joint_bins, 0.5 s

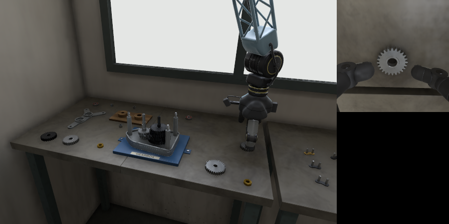R joints -10 82 -10 74 25 26 -47, 797 48 34, 1 0 -100, 83 56 1, 52, tips 0 -39 161, 30 124 157, 0 37 163, -30 124 157. Torso joints 837. Camera 147 -300 463, 57 70 -43, 78 -63 1

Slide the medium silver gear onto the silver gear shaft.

129 138 129 118 127 127 130 88 128 128 128 128 128 128 128 128 128 128 128 128 128
